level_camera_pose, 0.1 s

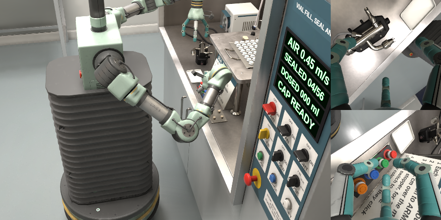R 203 1028 1490, -15 70 70, 77 -36 52, 34, tips 0 -25 146, 21 12 146, -21 13 147. L 169 948 1834, -2 97 -24, -7 -24 -97, 121, tips 0 68 147, 59 -34 147, -59 -34 147. Base. Camera 1093, 1 62 78, 100 -1 0
R551757622485570570577464552034t500500500i500500500m500500500 L542737708498597476493476403121t500500500i500500500m500500500 B500500500

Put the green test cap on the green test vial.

R549752618484570570577465552034i501501500m499500500 Lt500500499i500501500
